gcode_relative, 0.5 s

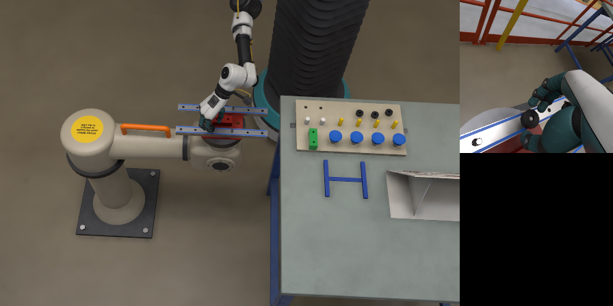R 358 -746 935, 3 0 -100, 21 -98 0, 35, tips 15 22 124, 24 72 125, 6 72 125, -10 40 66, -21 39 60. Base. Camera 1231 -1180 2524, -41 24 -88, 47 88 2

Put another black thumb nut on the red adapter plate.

G91 G1 X37.2 Y111.1 Z3.9 A0.0 B0.1 C23.9 S37.0
M100 (thumb) -0.1 -1.1 0.0
